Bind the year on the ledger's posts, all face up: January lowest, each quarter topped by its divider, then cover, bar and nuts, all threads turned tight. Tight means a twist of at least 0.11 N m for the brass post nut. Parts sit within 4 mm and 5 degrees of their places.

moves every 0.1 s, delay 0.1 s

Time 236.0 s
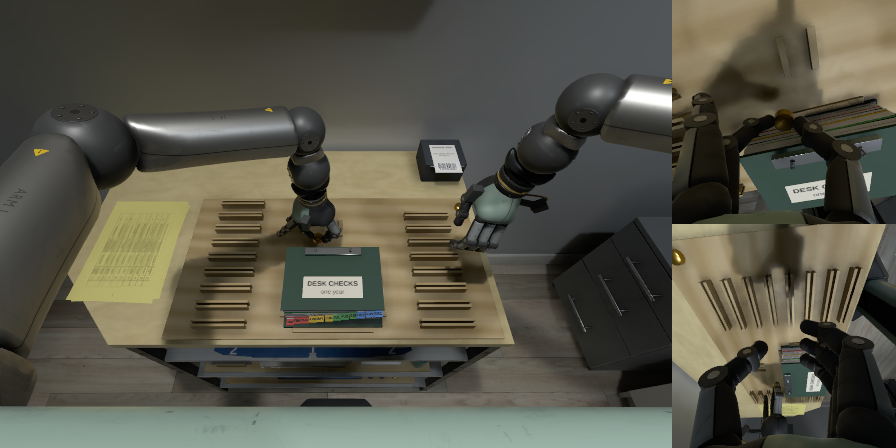C555 R567638339479598501499500400036t500472645i523527646m500526647r477526647e629542286 L490660353502600503592500462019t500519644i523415643m500482646r477411640e428564321 E500555

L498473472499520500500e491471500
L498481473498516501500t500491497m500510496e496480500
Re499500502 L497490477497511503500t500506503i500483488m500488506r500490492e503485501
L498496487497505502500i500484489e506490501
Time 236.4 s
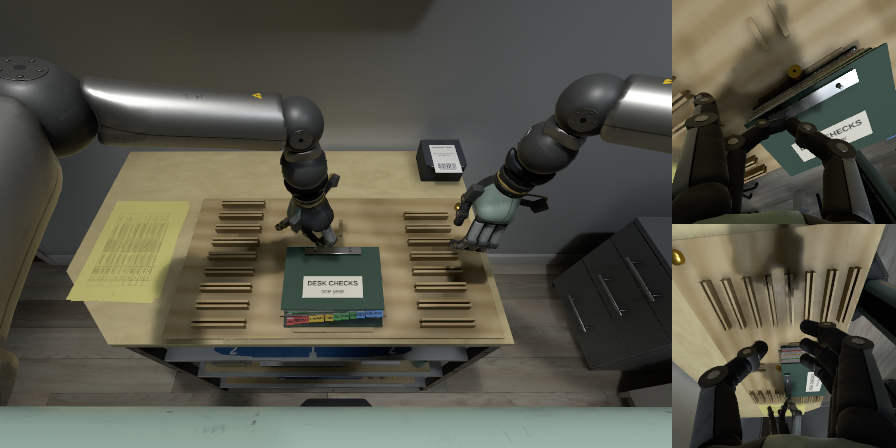C555 R568638339479598501499501400036t500472645i523527646m500526647r477526647e629542287 L490650342502600502579500439000t500510642i523416643m500496641r477410640e423551321 E500555

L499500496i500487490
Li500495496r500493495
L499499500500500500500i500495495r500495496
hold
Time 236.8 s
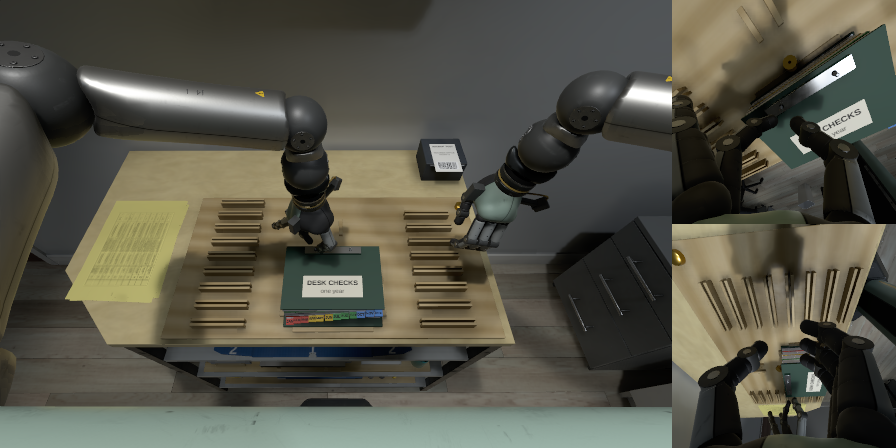C555 R567637339479598501499500400036t500472645i523527646m500526647r477526647e629541286 L490649340500600500577500437014t500516645i523401632m500485646r477402634e424548321 E500555

Lt500501500m500499500r500496496
L500499500500493500500t500505500i500498498m500496500e503495501
L501498502500482500500t500508500i500498498m500492500r500497497e505492501
L502498503500471500500t500509500m500491500
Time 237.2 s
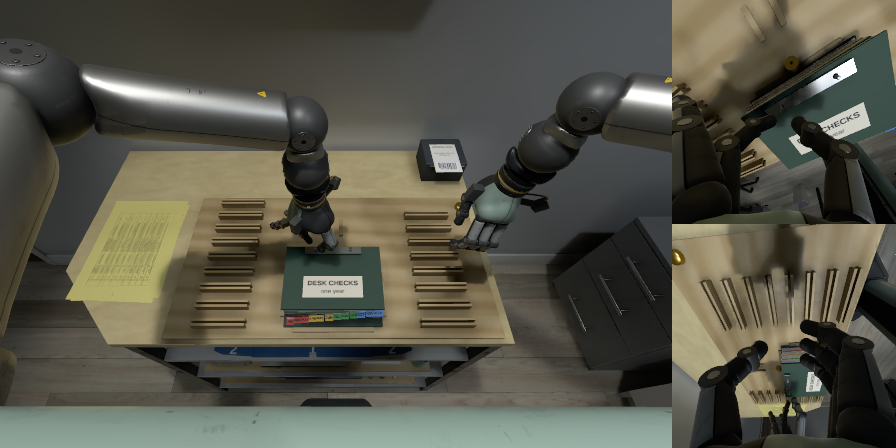C555 R568637339479598501499501400036t500472645i523527646m500526647r477526647e629542287 L490649341500600500582500443019t500519645i523402633m500483647r477401632e425548321 E500555

L503498504500464500500t500507500e504503501
L503497506500461500500i500495495e507498501
L503497506500459500500r500496496e507501501
L504497505500459499500e503503501
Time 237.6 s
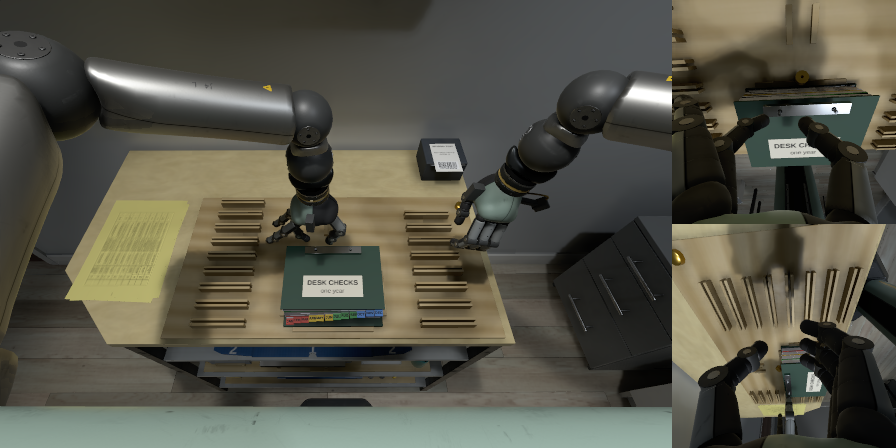C555 R568637339479598501499500400036t500472645i523527646m500526647r477526647e629541286 L492648344500600500600500494034t500526645i523403634m500475647r477400631e427546322 E500555

L504499504500460499500e505498501
L503500505500459500500e508501501
L503500505500459500500e506505501
L503499505501459500500e507499501
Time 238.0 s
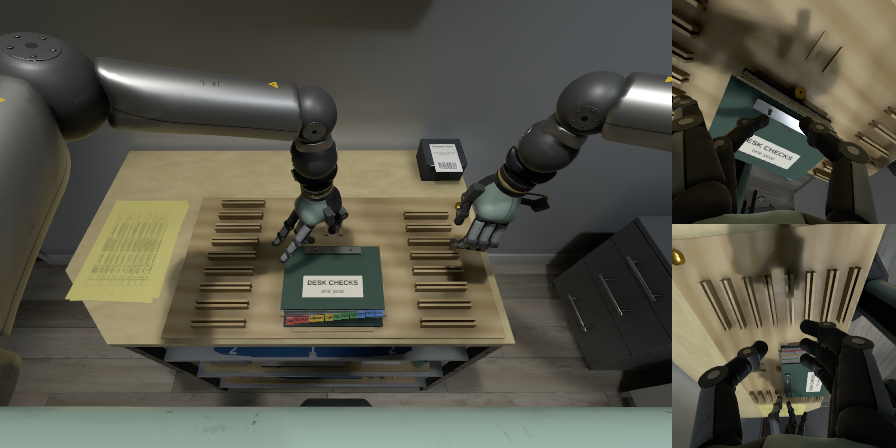C555 R568637339479598501499500400036t500472645i523527646m500526647r477526647e629541287 L494648346501600500584499554035t500527645i523402633m500475647r477400631e429546322 E500555

L503499505501459500500e507502501
L503499505500458500500e508503501
L504500505500459500500e508500502
L504500505501460500500e509503501
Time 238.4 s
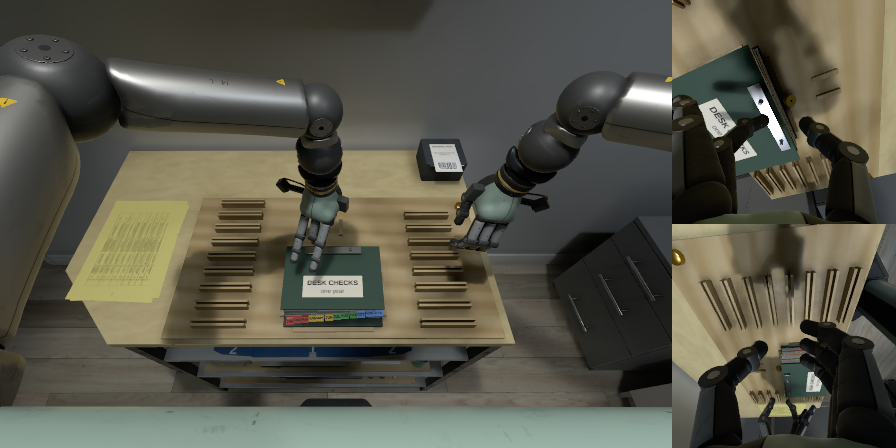C555 R567637339479598501499501400036t500472645i523527646m500526647r477526647e629541286 L495648349500600501537498593035t500527645i523402633m500475647r477400631e432547322 E500555

L504500505501459500500e510499501
L503500505500458501500e514499501
L503498506500459501500e515495501
L504501505499459502500e519497501
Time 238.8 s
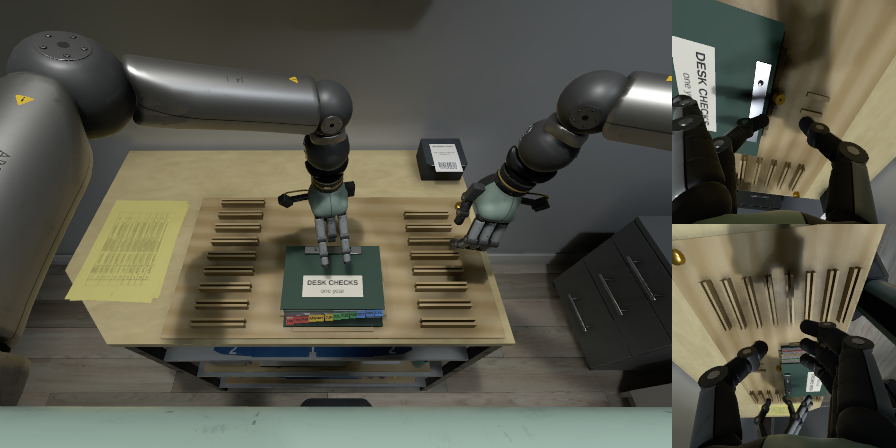C555 R567637339479598501499501400036t500472645i523527646m500526647r477526647e629541286 L497648352498600502475498597035t500527645i523402633m500475647r477400631e436546323 E500555

L504503506499459503500e524502500
L504505506498459504500e523504501
L503504506497460503500e522504500
L502507504496459503500e521511499
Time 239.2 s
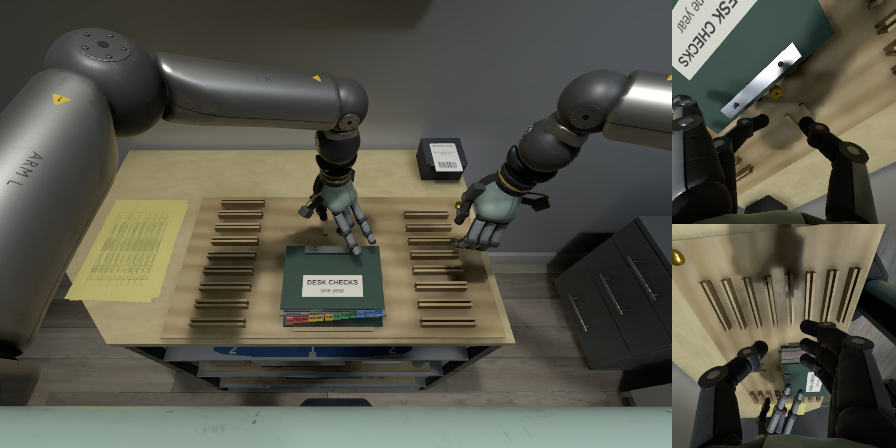C555 R567637339479598501499501400036t500472645i523527646m500526647r477526647e629541286 L499649355494600497424497565035t500527645i523402633m500475647r477400631e444546323 E500555

L500510501496459503500e517513499
L499514500495460502500e513516499
L498518500493461502500e514523498
L498524497493471501500e514522498
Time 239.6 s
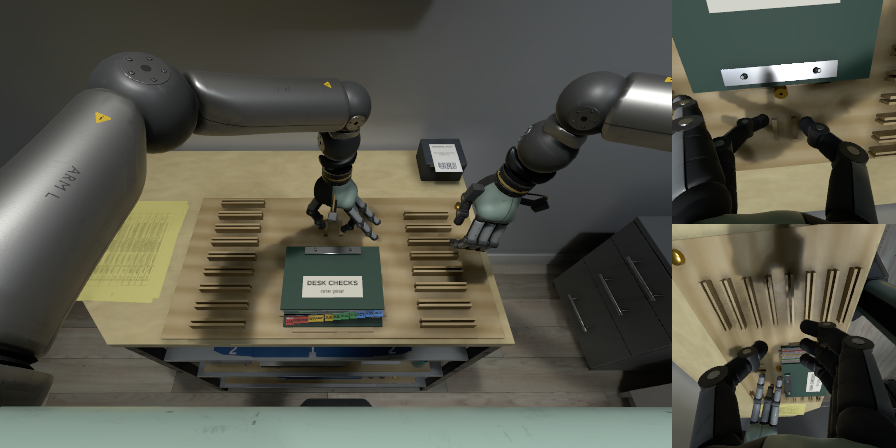C555 R567637339479598501499501400036t500472645i523527646m500526647r477526647e629541287 L500655356495599486400496509035t500527645i523402633m500475647r477400631e451551323 E500555

L499527494495485500500e513520498
L499523494498494500500
L499515494
L499507496500501500500
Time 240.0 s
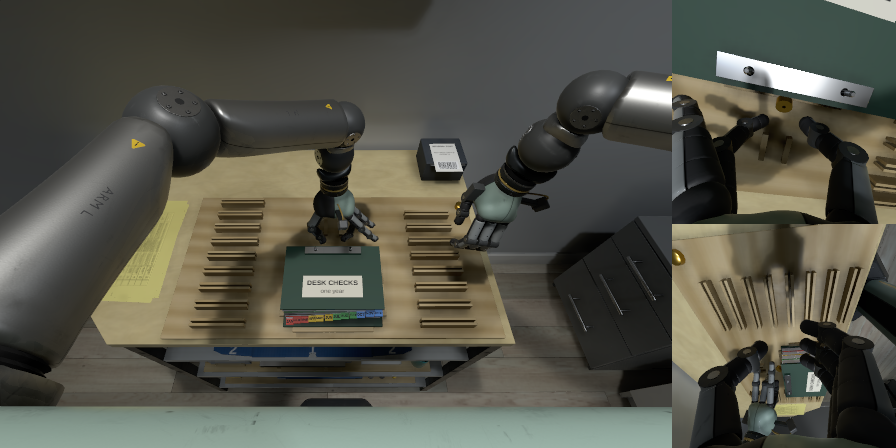C555 R567637339479598501499500400036t500472645i523527646m500526647r477526647e629541286 L500665354498598479401495487035t500527645i523402633m500475647r477400631e455559321 E500555

hold
L499499499500500500500
hold
hold
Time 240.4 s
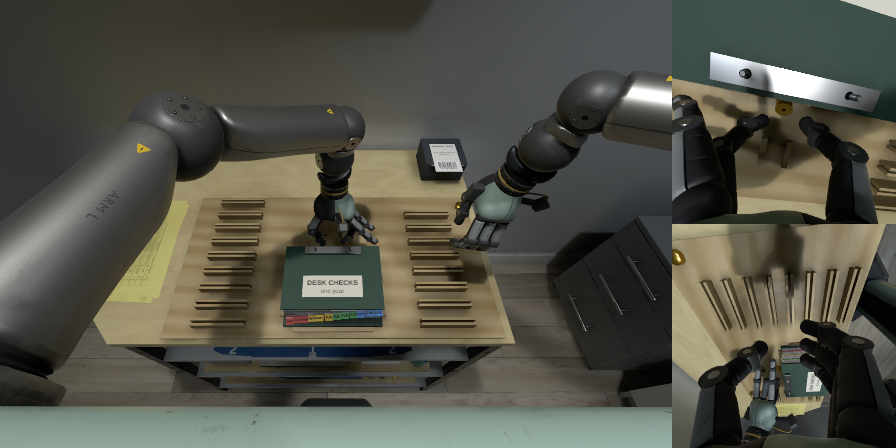C555 R567637339479598501499501400036t500472645i523527646m500526647r477526647e629541286 L500667354498598479401495488035t500527645i523402633m500475647r477400631e456561321 E500555

L499501498
L498503497
L498504496
L499504496
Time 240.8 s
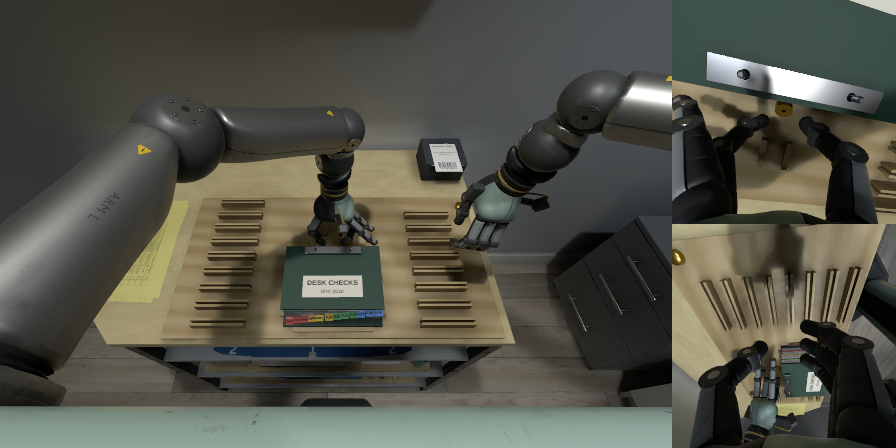C555 R567637339479598501499501400036t500472645i523527646m500526647r477526647e629541286 L500668353497598479401495488035t500527645i523402633m500475647r477400631e456561321 E500555

L499505497
L498505497
L498504496
L499504497
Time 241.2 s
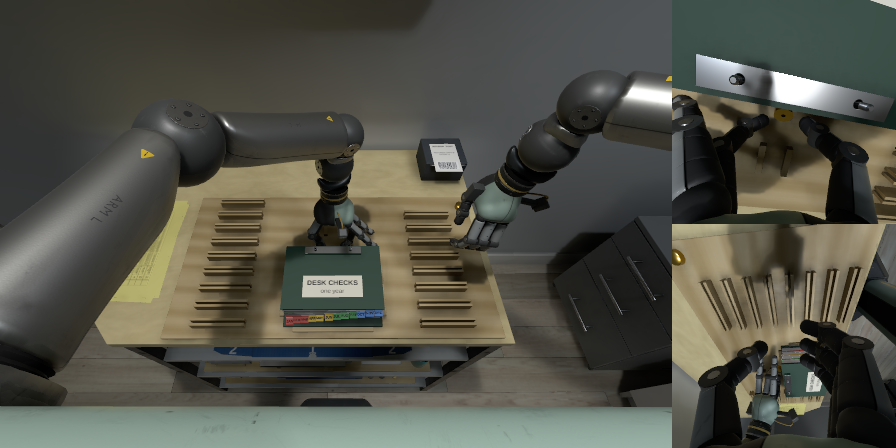C555 R567637339479598501499501400036t500472645i523527646m500526647r477526647e629541286 L500670352498598479401495488035t500527645i523402633m500475647r477400631e455563321 E500555

L499505497
L499505497
L498504498
L498503498
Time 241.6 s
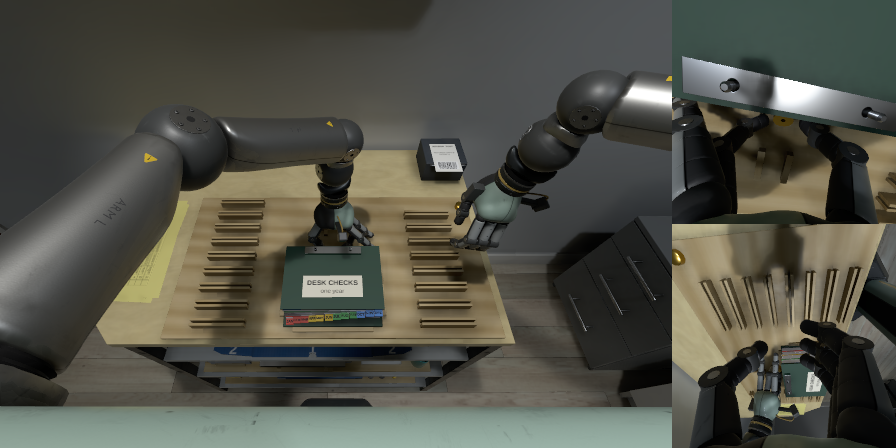C555 R567637339479598501499501400036t500472645i523527646m500526647r477526647e629541286 L500673352498598479401495488035t500527645i523402633m500475647r477400631e456564321 E500555

L499502498
L499502498
L499499498
hold
hold
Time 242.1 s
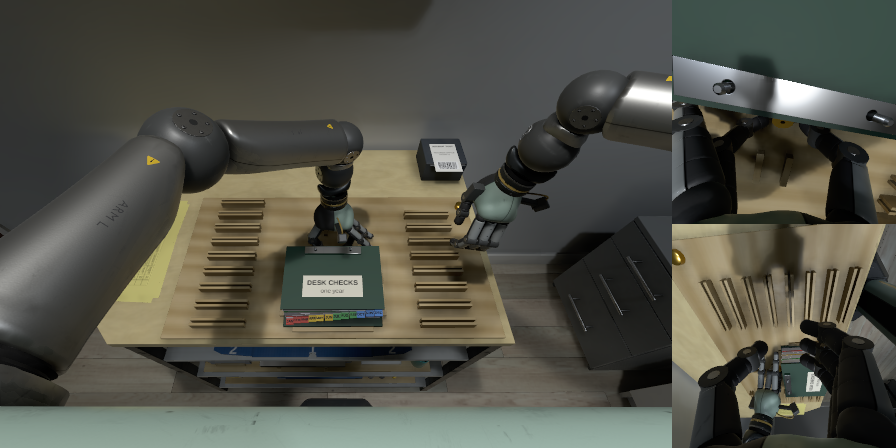C555 R567637339479598501499501400036t500472645i523527646m500526647r477526647e629541287 L500673352497598479401495488035t500527645i523402633m500475647r477400631e456565321 E500555

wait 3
Lm500501500r500498498
L499499498t500496500m500504500
Lt500493500m500505500
Lt500490500m500505500r500497497
Lt500495500m500505500
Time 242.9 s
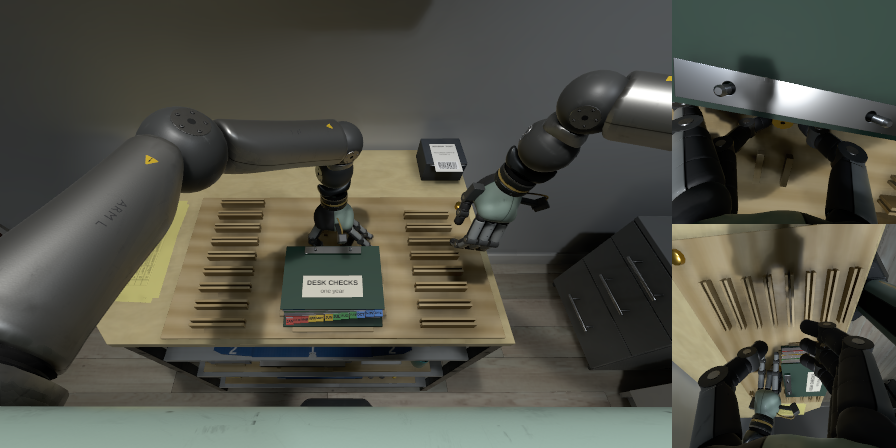C555 R567637339479598501499501400036t500472645i523527646m500526647r477526647e629541286 L500673351497598479401495488029t500525645i523402633m500478647r477401632e456565321 E500555

Lt500495500m500505500
L500499498t500498499m500503499
Lt500493498i500497497m500509497r500498498
Lt500489496i500501500m500516493r500502501
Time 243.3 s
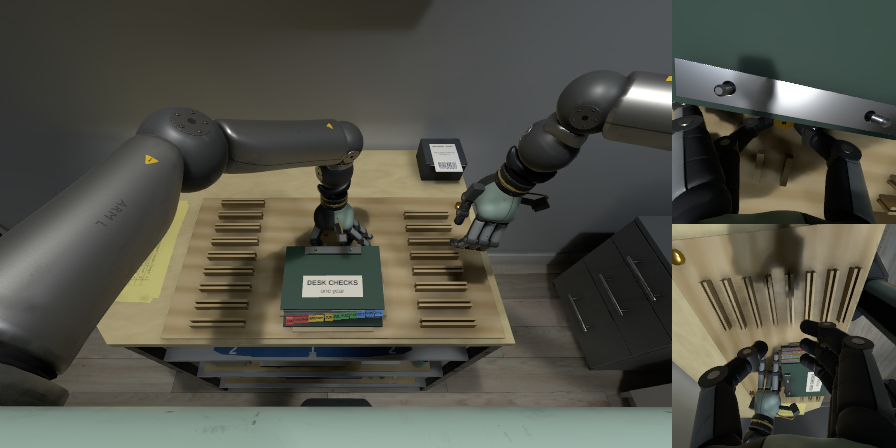C555 R567637339479598501499501400036t500472645i523527646m500526647r477526647e629541286 L500673351497598479401495488022t500520645i523402633m500481647r477401633e456565321 E500555

Lt500488495i500504503m500518492r500505504
L498497499t500487495i500504503m500519492r500505504
L498494500i500503502m500518493r500503502
L499490502i500501501r500502502
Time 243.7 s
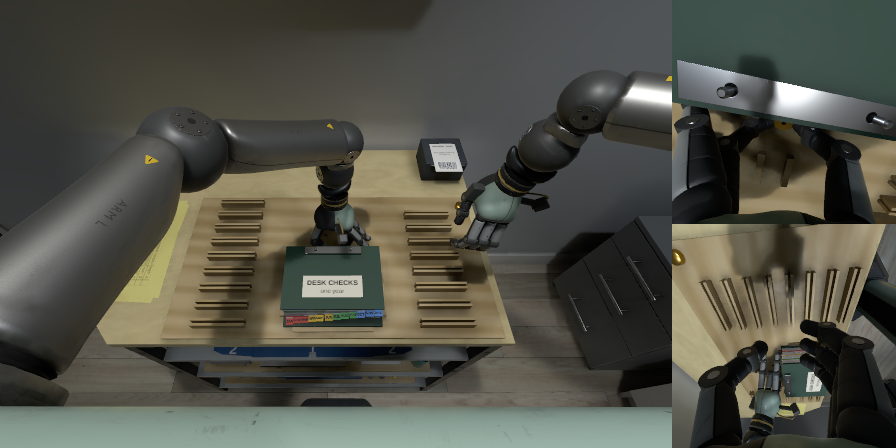C555 R567637339479598501499501400036t500472645i523527646m500526647r477526647e629541286 L500673351498598479401495488018t500518644i523409639m500483646r477408638e455565321 E500555

L499487503r500502501
L499485504
L499486505
L499489503i500501500r500498499
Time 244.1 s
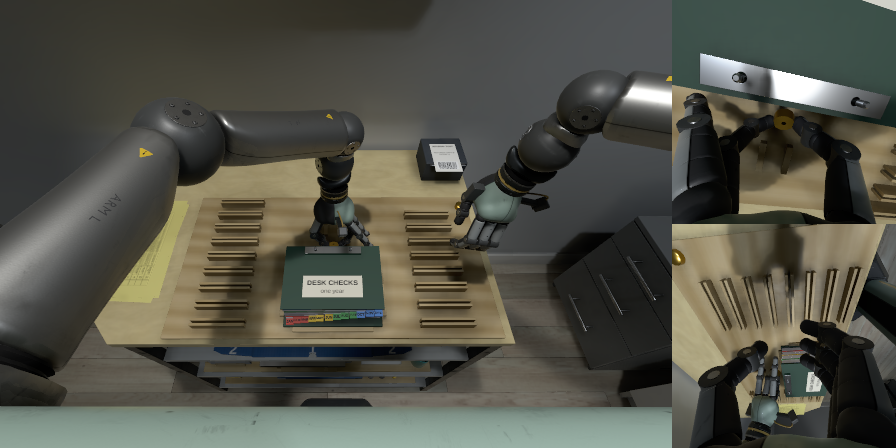C555 R567637339479598501499501400036t500472645i523527646m500526647r477526647e629541286 L500668353498598479401495488018t500518644i523411640m500483646r477413641e455562321 E500555

L498493501
L498496499
hold
hold
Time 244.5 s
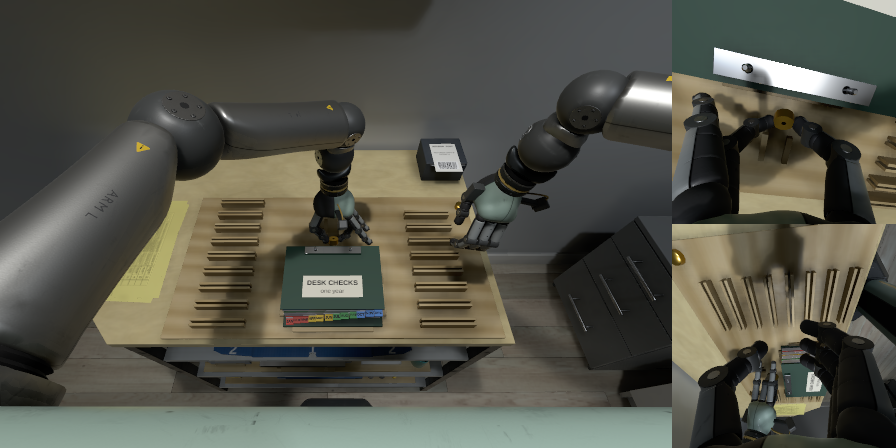C555 R567637339479598501499501400036t500472645i523527646m500526647r477526647e629541286 L500665354498598479401495488018t500518644i523416643m500483646r477412641e456560321 E500555

L499491499501494496500
L499484499501487492500
L499481498500483489500
L500482497499480487500
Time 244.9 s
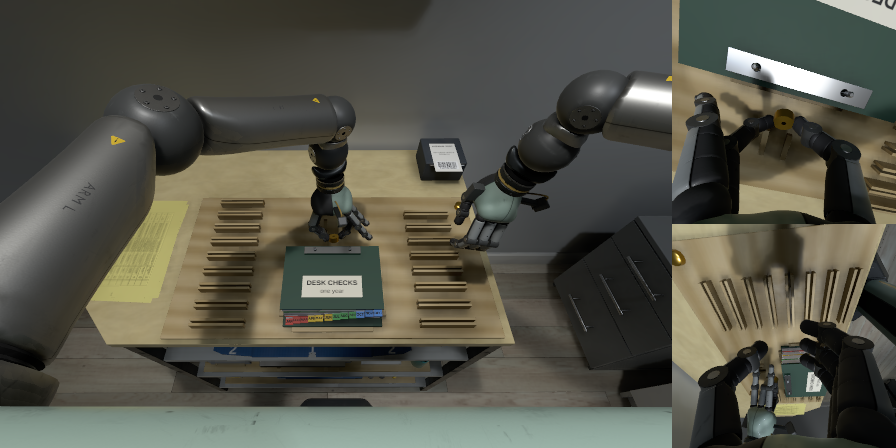C555 R567637339479598501499500400036t500472645i523527646m500526647r477526647e628541286 L500662355505598480402501479018t500518644i523417643m500483646r477412640e447559322 E500555

L500484496499479486500
L501485495498479485500
L501486494498479485500
L499486494498479486500e454513485
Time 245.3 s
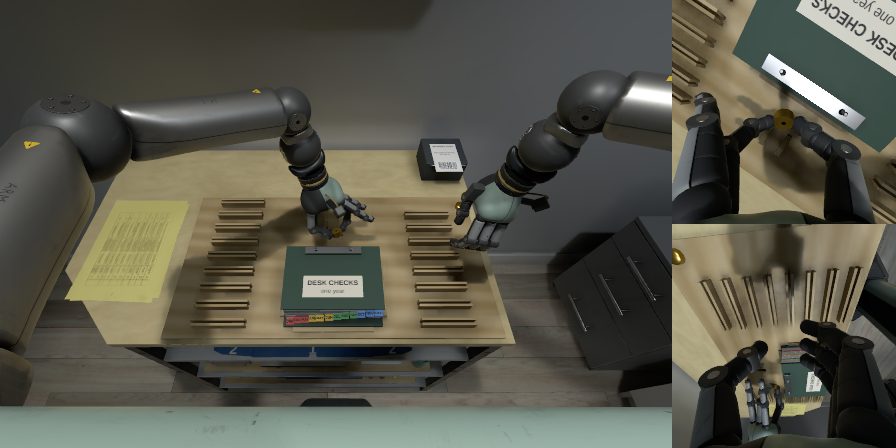C555 R567637339479598501499501400036t500472645i523527646m500526647r477526647e629541286 L502655353530594483415519450018t500518644i523417643m500483646r477411640e425562320 E500555

L498487493497479486500
L497488493497480485500
L495489492497480485500
L493491492496480485500
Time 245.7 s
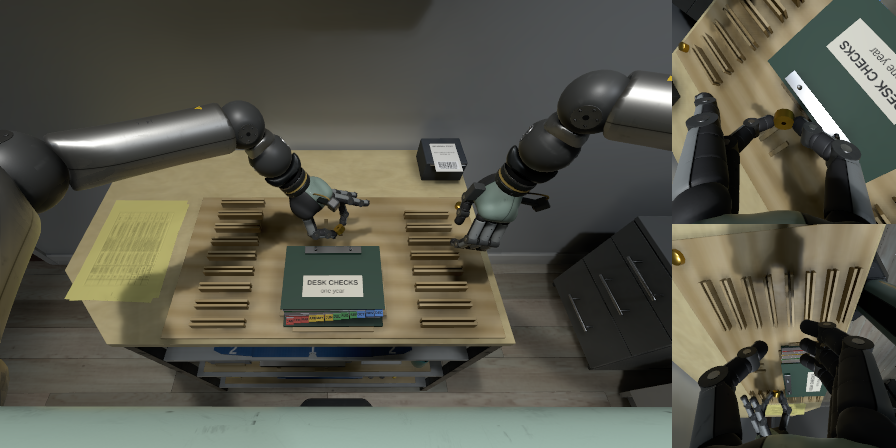C555 R568637339479598501499500400036t500472645i523527646m500526647r477526647e629541286 L502649351553584493441532426018t500518644i523417644m500483646r477411640e405569312 E500555

L492494490496480485500
L490496489496480485500
L488499487496480485500
L486502485496480485500e470516461
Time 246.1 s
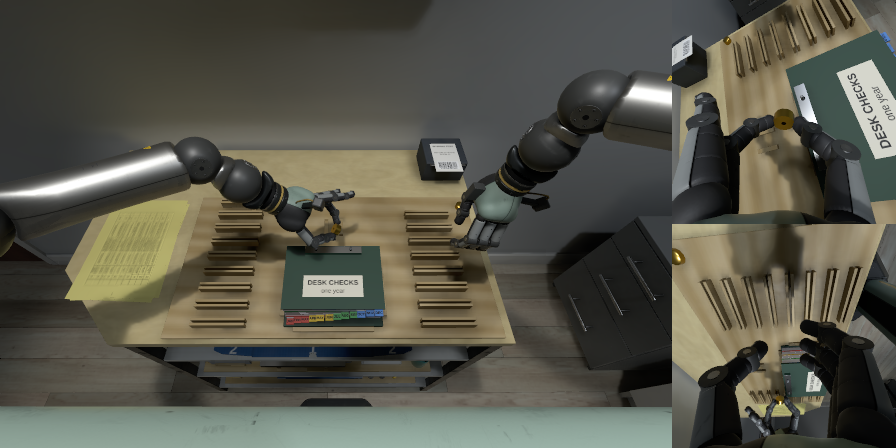C555 R568637339479598501499501400036t500472645i523527646m500526647r477526647e629541286 L499646348570570508474536410018t500518644i523417644m500483646r477411640e388578299 E500555

L485503484496480485500e473514460
L484503484496480485500e477513461
L483505483495480485500e479511461
L483504483495480485500
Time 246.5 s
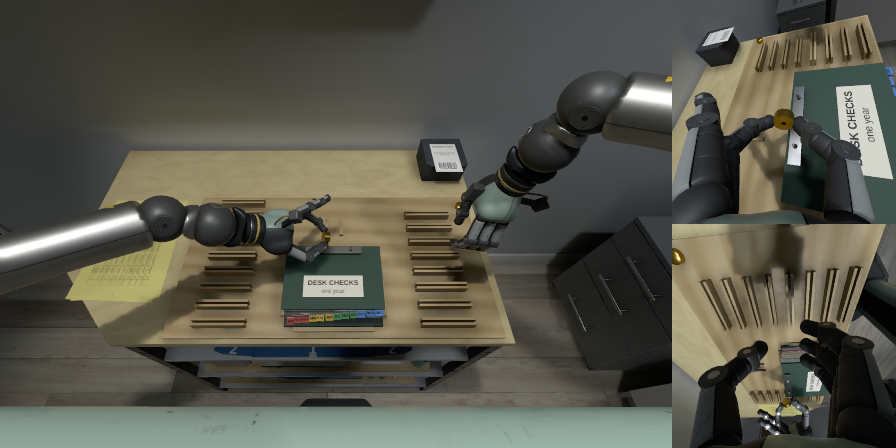C555 R568637339479598501499501400036t500472645i523527646m500526647r477526647e629541287 L493648342579555527511531406018t500518644i523417644m500483646r477411640e376584281 E500555

L483503483495480485500
L482504482495480485500
L482504482495480485500
L483503483495481486500
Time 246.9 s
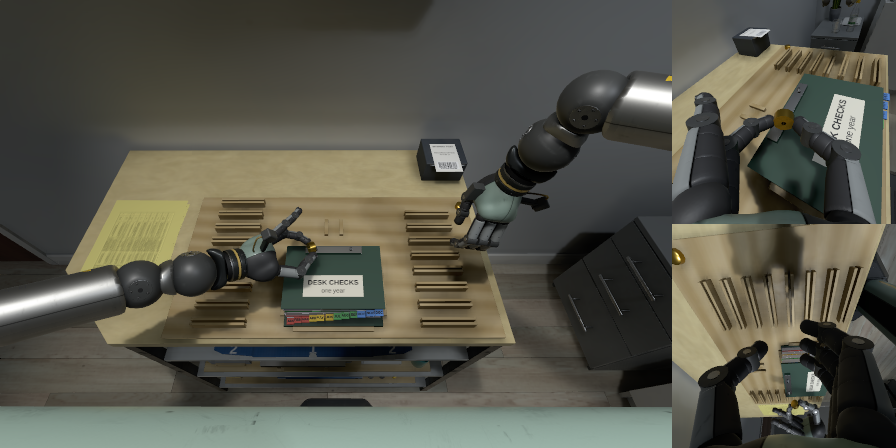C555 R568637339479598501499501400036t500472645i523527646m500526647r477526647e629541287 L485649335578541547545517412018t500518644i523417644m500483646r477411640e369588265 E500555

L487503486496483488500
L492505491498487491500
L496507495499493495500
L499508498
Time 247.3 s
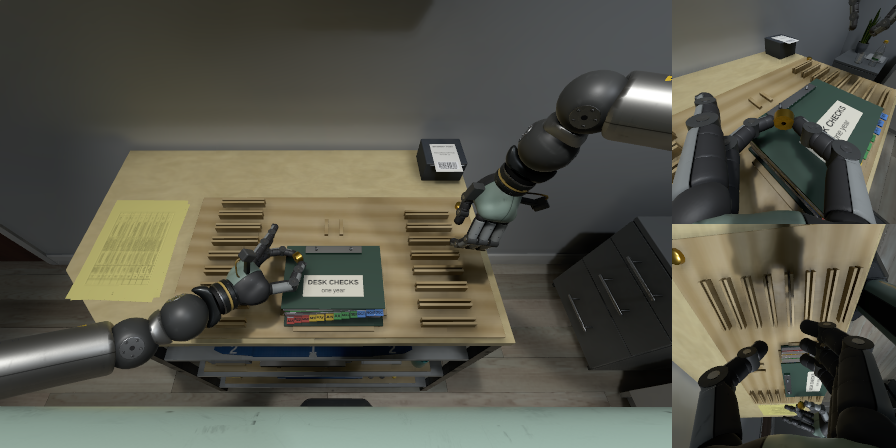C555 R568637339480598501499501400036t500472645i523527646m500526647r477526647e629541287 L479651330571531564567502425018t500518644i523417644m500483646r477411640e368592256 E500555

L501505499
L501502499500500500500
hold
hold
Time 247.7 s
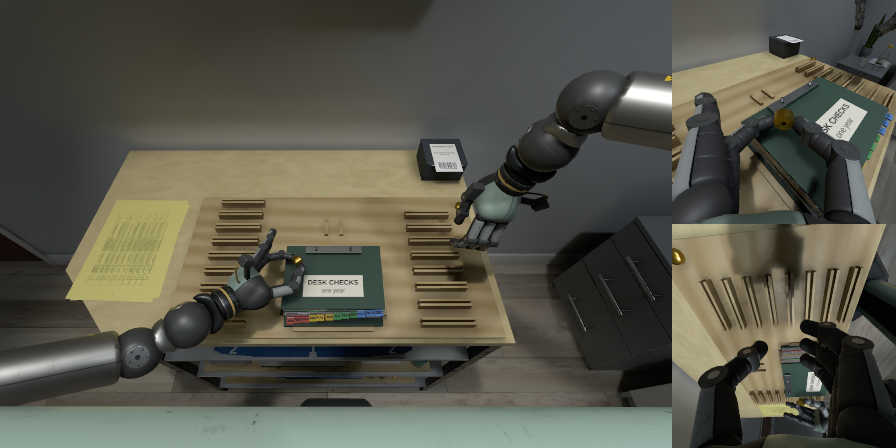C555 R568637339480598501499500400036t500472645i523527646m500526647r477526647e629541287 L479654330570530565568500427018t500518644i523417644m500483646r477411640e369594255 E500555

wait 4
L501499499
hold
hold
hold
L499501499
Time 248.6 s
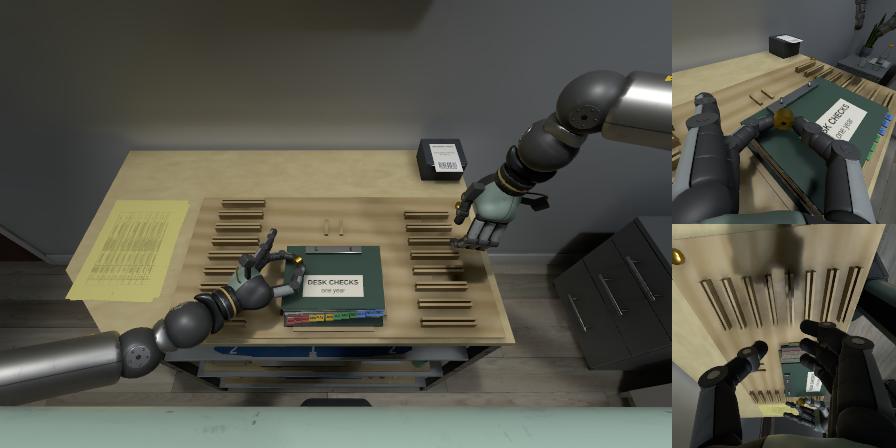C555 R568637339480598501499501400036t500472645i523527646m500526647r477526647e629541287 L479654330570530565568500427018t500518644i523417644m500483646r477411640e369594255 E500555

L499503500
L500504500500499499500
L500504499
L500504499500500500500
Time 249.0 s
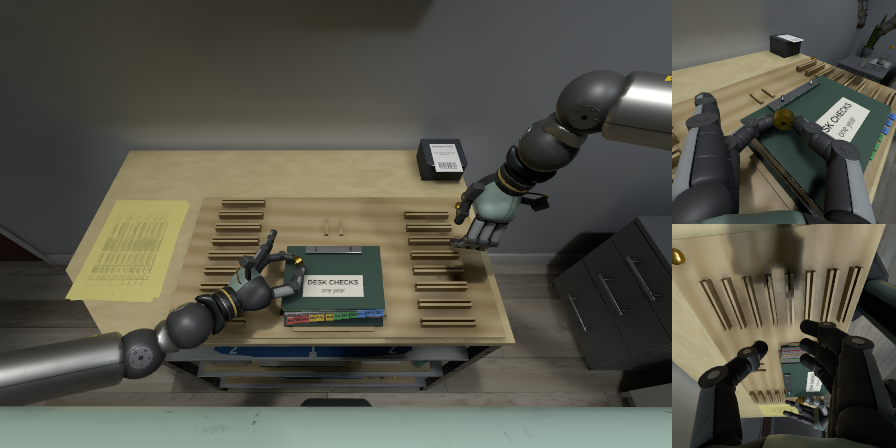C555 R568637339480598501499501400036t500472645i523527646m500526647r477526647e629541287 L479655330569530565569500427018t500518644i523417644m500483646r477411640e369595255 E500555

L500503499
L500502499
L500503499
L500503499
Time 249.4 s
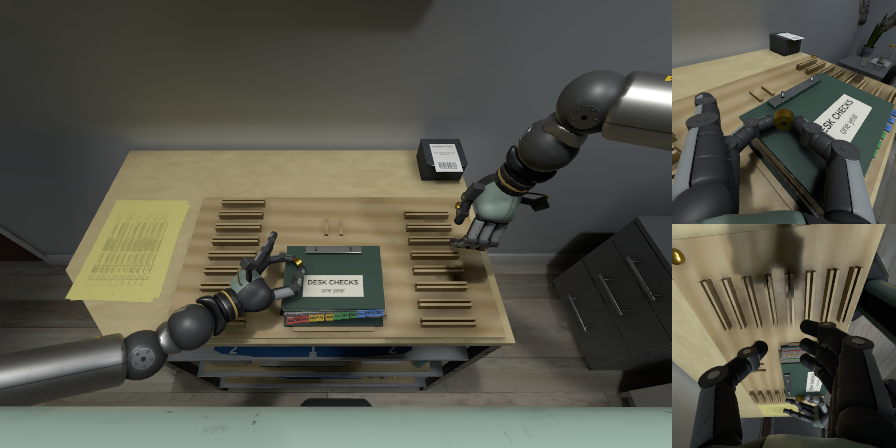C555 R568637339480598501499501400036t500472645i523527646m500526647r477526647e629541287 L479657330569530565569500427018t500518644i523417644m500483646r477411640e370595255 E500555

L500502499
L500502499
L500503499
hold
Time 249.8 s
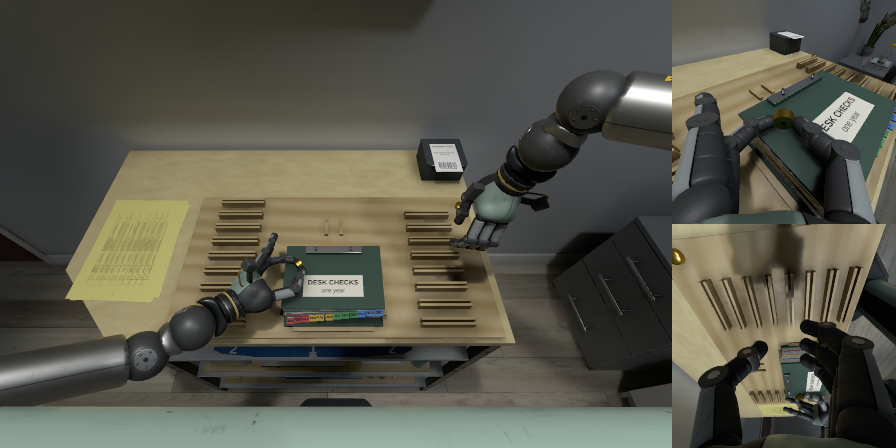C555 R568637339480598501499501400036t500472645i523527646m500526647r477526647e629541287 L479658330569530565569500427018t500518644i523417644m500482646r477411640e370596255 E500555

L500499499
hold
hold
hold
hold
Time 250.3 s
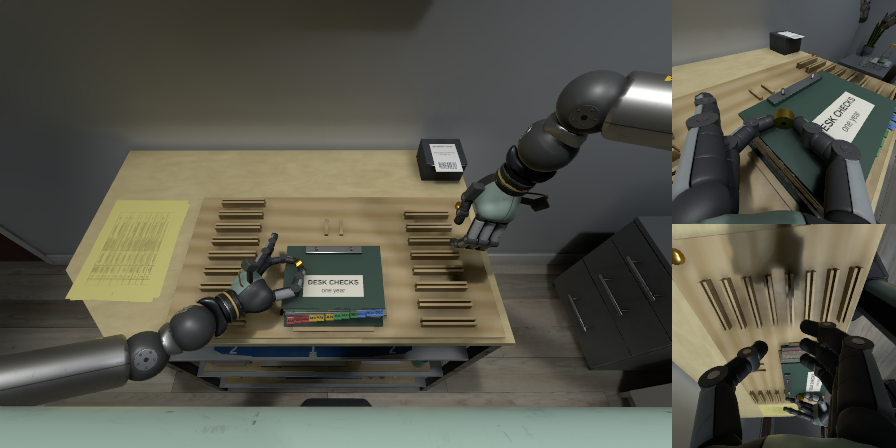C555 R568637339480598501499501400036t500472645i523527646m500526647r477526647e629541287 L479658330569530565569500427018t500518644i523417644m500482646r477411640e370596255 E500555

hold
Rm500501500r500501500
Rt500492503i500513503m500508502r500514503
Rt500476505i500538502m500524504r500539502
Rt500465503i500555494m500538502r500555494
Rt500462498i500558481m500538498r500558481
Ri500539482m500525496r500534485
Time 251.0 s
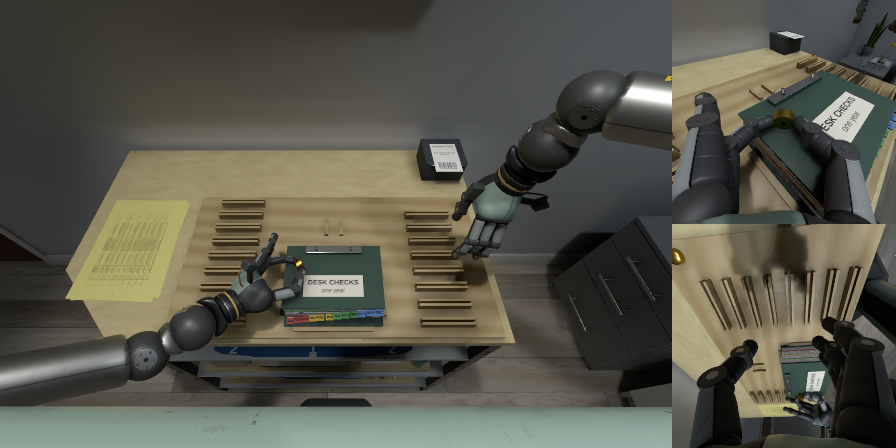C555 R568637339480598501499501400078t500453650i523562649m500549651r477562650e629541287 L479658330569530565569500427018t500518644i523417644m500482646r477411640e370596255 E500555

Rt500483496i500519489
Rt500491497i500509493m500504498r500510492
hold
R498499498499501500500t500500499m500499499 Lt500491497i500496498m500513496
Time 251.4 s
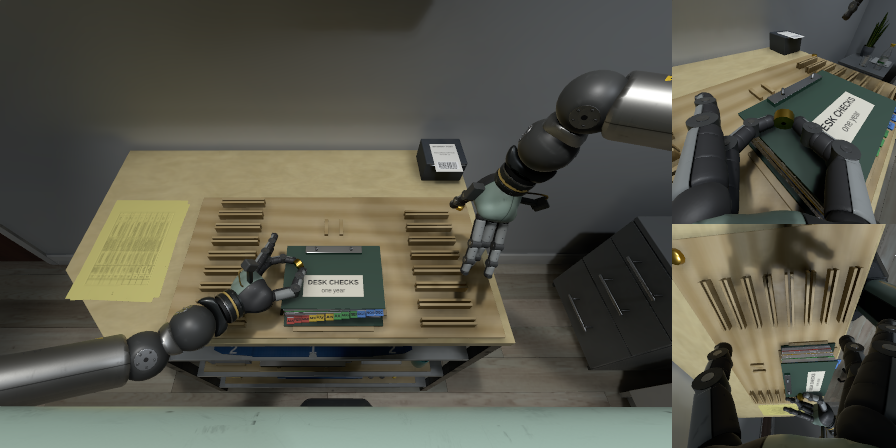C555 R568637339480598501499501400126t500426646i523600632m500573647r477597634e629541287 L479658330569530565569500427018t500518644i523417644m500482646r477411640e370596255 E500555

R492500497496506500500t500505500m500495500 Lt500498499i500499499m500504499
R485501495492512499500t500508500m500492500 Lt500501500i500501500m500500499
R478501493488517499500t500510500m500490500 Li500501501m500500499
R473502492486520499500t500510499m500490499 Lt500501500m500500499
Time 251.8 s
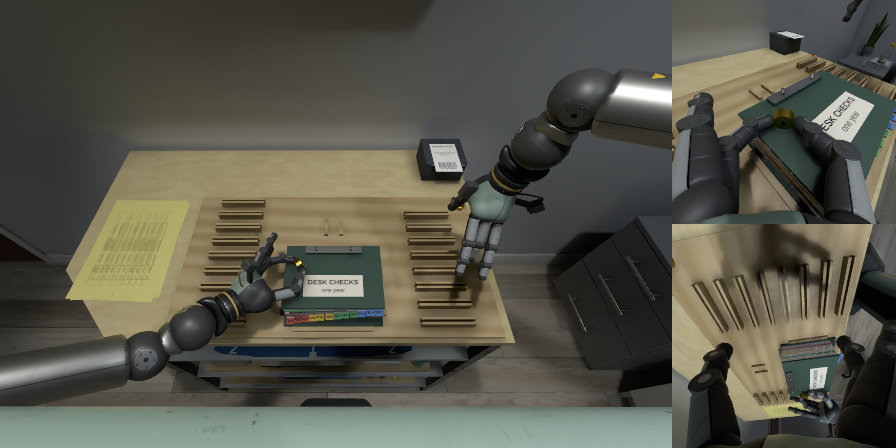C555 R564637338480598496490494401120t500430646i523603629m500568647r477602629e626541291 L479658330569530565569500427020t500519644i523416643m500481646r477411640e370596256 E500555

R471502492485521498500t500508499m500490500 L499499499t500501500m500499500
R471502491485521498500t500506499m500490500 L499498498t500504500i500498499m500497500r500497498
R471501491485521498500t500506500m500489500 L497496496t500509500i500491494m500493500r500493495
R472501491485521498500t500507500m500489500 L494494493t500508500r500494496
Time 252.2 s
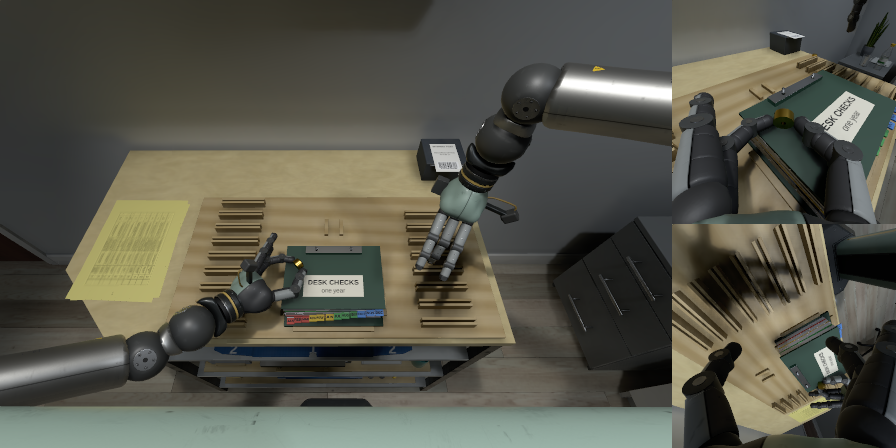C555 R552638335479596481460474412097t500440645i523603629m500555647r477602629e618544300 L479658330569530565569500427024t500521644i523416643m500479646r477411640e370596255 E500555

R471502492485521498500t500508500m500489500 L491490490i500489492m500496501r500495496
R471502492484521497500t500508500m500489500e478510517 L487486487i500492494r500495496
R471502492484521497500t500508500m500488500e479510515 L479481482r500493494
R470502493484521497500t500509500m500488500e479511514 L472477477i500495496r500493494
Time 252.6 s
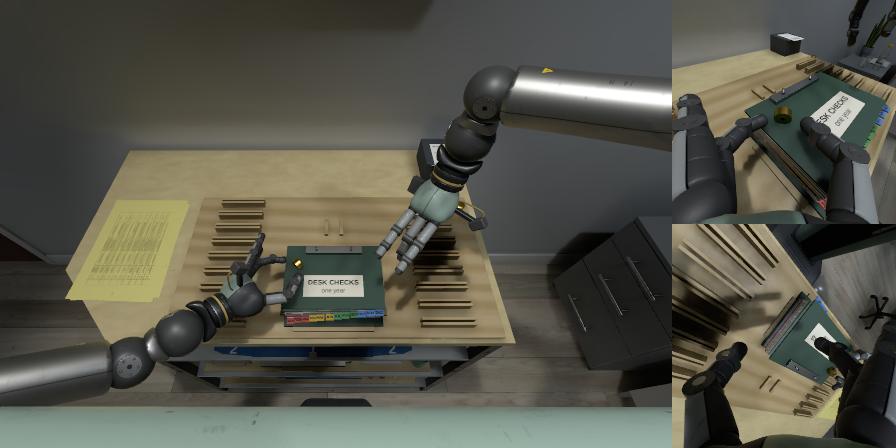C555 R540639331474591467434458438076t500448645i523603629m500542647r477602629e609548307 L475654326569530565569500427037t500528644i523405636m500473647r477404635e366591252 E500555

R470502494485521497500t500509500m500488500e480506512 L468477476i500494494
R471502495485521497500t500509500m500495500e482508510 L469481477
R471502495484520497500t500509500m500495500 L473484481i500497497
R471502496483520497500t500509500 L480487485i500498498
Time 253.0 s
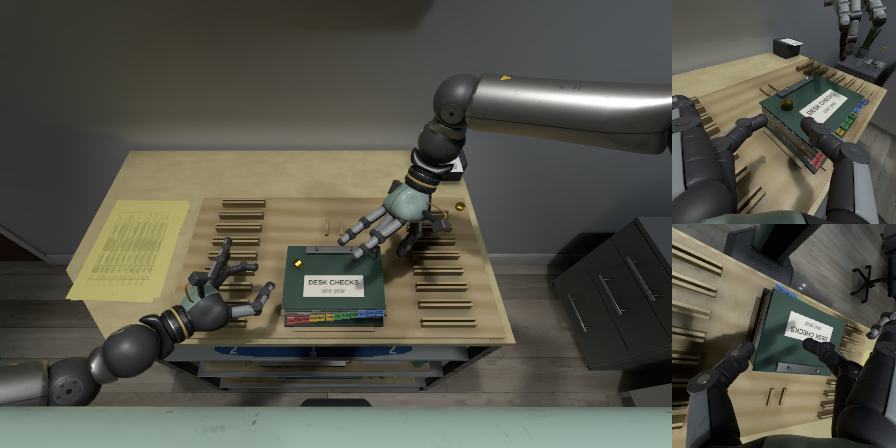C555 R526640329466583455417452473054t500457645i523603629m500529647r477602629e601552312 L461645317569530565569500427038t500529644i523401632m500473647r477398630e359574245 E500555

R472503498483520497500t500511500m500498500 L486490489
R472504498483520496500t500501499m500497499 L490494492
R471504499483519496500t500509498i500498502m500485496r500497502 L495497496i500498498
R471503500483519497500t500502500i500500499m500501500r500501500
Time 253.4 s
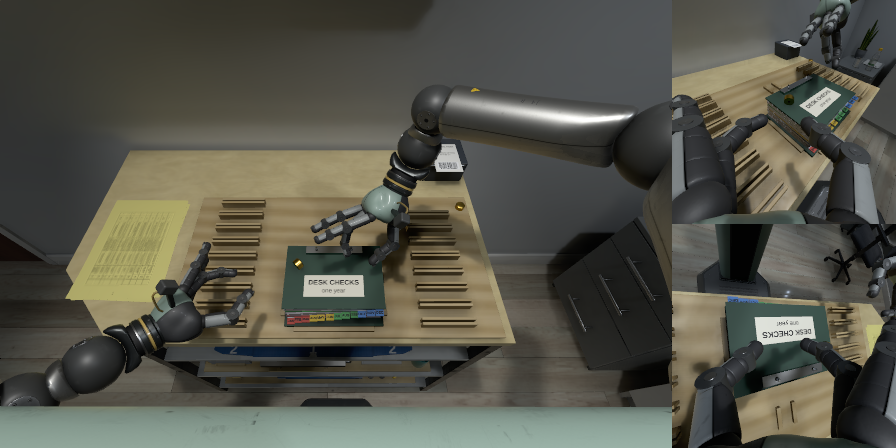C555 R513641328456572447412455512042t500466645i523603629m500526646r477602629e593561315 L454641312569530565569500427038t500529644i523402634m500473647r477398629e356564241 E500555

R471503501483519497500t500505500m500504501
R471504501482519497500 L502499499
R471505502481518496500i500502498 Li500497497
R472506503481518496500i500502498
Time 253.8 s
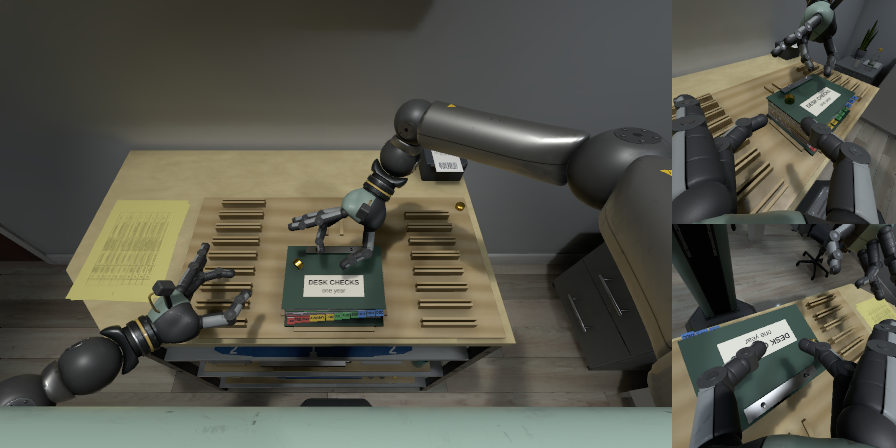C555 R499643329444560443418468547037t500471645i523599632m500525646r477603629e586571316 L454641312569530565569500427038t500529644i523404635m500473647r477398629e356564241 E500555

R472507504481518497500 Li500496497
R474507505482517497500
R481508504485514497500i500502498 Li500495496
R488508502488510498500 Li500496496
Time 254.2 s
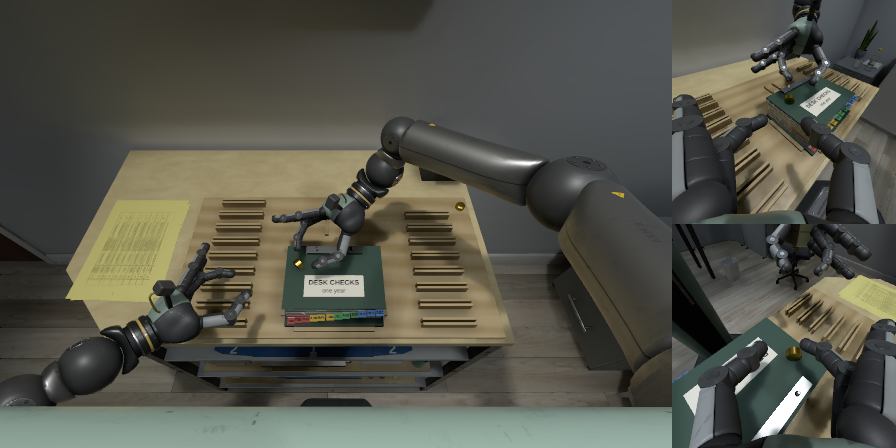C555 R486645331432547444433490574037t500472645i523598633m500526646r477603629e578581315 L454641312569530565569500427038t500529644i523403634m500473647r477398629e357564241 E500555

R495509500494506500500 Li500496497
R499508499499502500500i500503498 Li500496497
R502505499
R501501499i500504497 Li500499499
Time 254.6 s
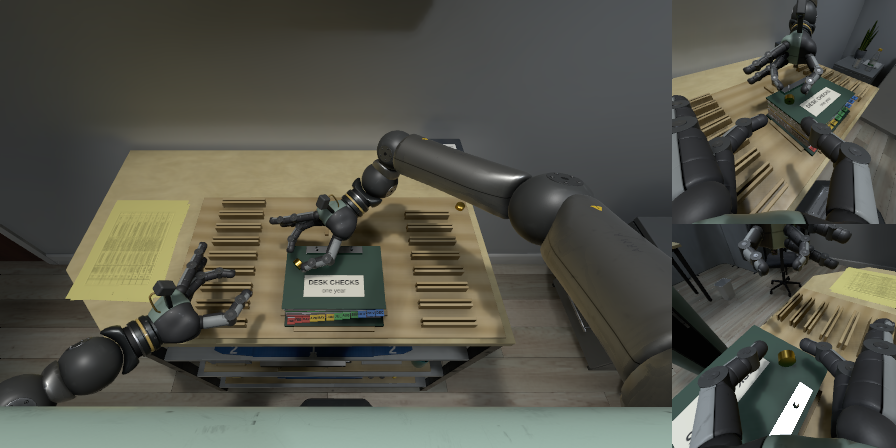C555 R483650332427542446441500580037t500472645i523597634m500526646r477603629e575586314 L454641312569530565569500427038t500529644i523399630m500473647r477398629e357564241 E500555

R501500499i500504496 Li500499499
hold
Ri500503497
hold
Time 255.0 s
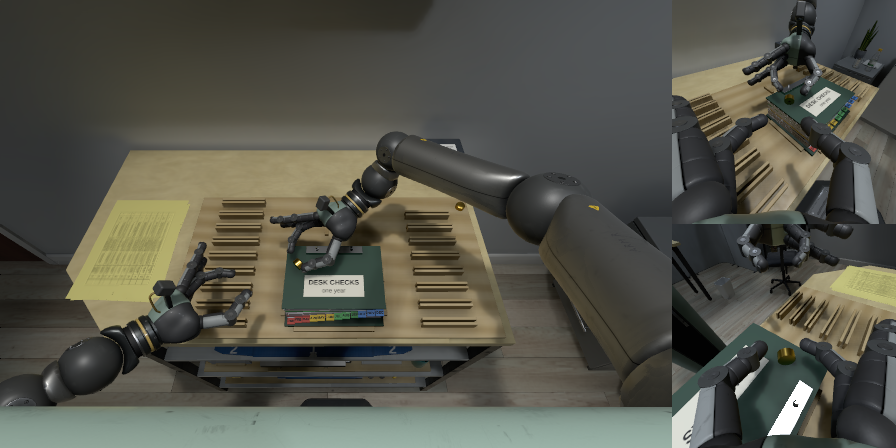C555 R483650333427542446440500580037t500472645i523599632m500526646r477603629e574586314 L454641312569530565569500427038t500529644i523399630m500473647r477398629e357564241 E500555

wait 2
R502499499
R503499498
Ri500504496
hold
